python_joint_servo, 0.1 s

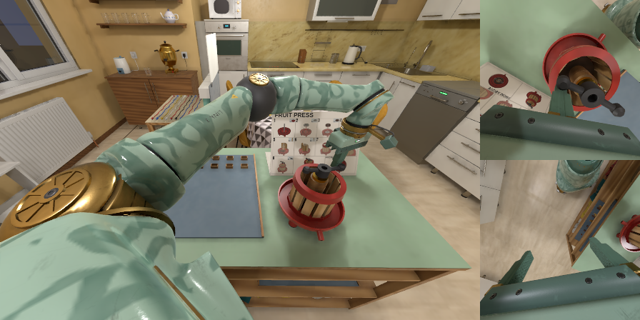R joints 132 59 -94 115 -112 133 -170, 390 -271 378, 0 0 -100, 0 100 0, 110. L joints 109 17 -108 55 -104 101 -104, 626 163 215, 0 0 -100, -95 31 0, 0. Torso joints 309. Base. Head 50 40. Camera 132 65 564, 49 59 -64, 76 -64 0
right.servo_j([2.308, 1.029, -1.639, 2.012, -1.948, 2.315, -2.958])
right.gripper.move(0.110)
left.servo_j([1.903, 0.296, -1.890, 0.954, -1.817, 1.761, -1.820])
left.gripper.move(0.000)
torso.move(0.309)
base.move(0.000, 0.000, 0.000)
head.move(0.871, 0.698)

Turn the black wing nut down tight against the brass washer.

right.servo_j([2.308, 1.030, -1.639, 2.012, -1.948, 2.315, -2.959])
left.servo_j([1.903, 0.296, -1.889, 0.956, -1.817, 1.760, -1.819])
